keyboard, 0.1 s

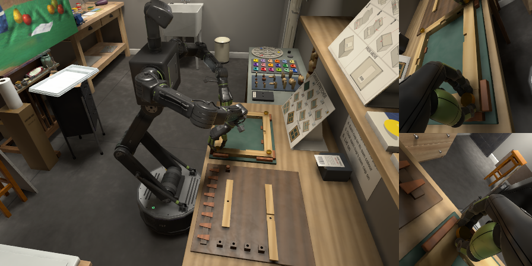R 70 876 1004, 0 100 -1, -99 0 -17, 19, tips 14 30 124, 24 62 125, 6 65 125, -10 40 61, -21 40 56. L 122 875 1364, 0 100 1, -21 -1 98, 19, tips 16 -32 124, 24 -64 125, 6 -67 125, -10 -40 61, -21 -40 55. Base. Camera 926, -2 61 79, 100 3 0

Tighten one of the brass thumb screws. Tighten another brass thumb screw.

R> e9 x15 thumb 0 3 0 index 0 -1 0 middle 0 -1 0 ring 0 0 -1 little 0 1 -1 L> d1 e9 x15 thumb 0 -2 -1 index 0 2 0 little 0 0 -1
